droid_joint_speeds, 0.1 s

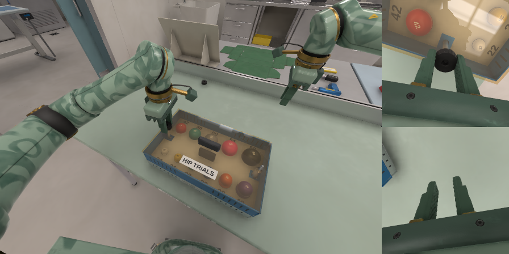R joints 119 36 -105 75 -110 107 -68, 611 -253 161, 0 -1 -100, 94 -33 0, 24. L joints 79 30 -58 110 140 -152 -146, 479 135 108, 0 0 -100, -98 19 0, 29. Torso joints 227. Base. Camera 192 11 456, 64 9 -76, 14 -99 0

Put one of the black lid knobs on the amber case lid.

[0.01, 0.00, 0.00, 0.01, 0.00, 0.00, 0.00, 0.78, 0.28, 0.16, -0.36, 0.02, -0.35, 0.70, 0.52, 1.00, -0.001, 0.000, 0.000, 0.00]
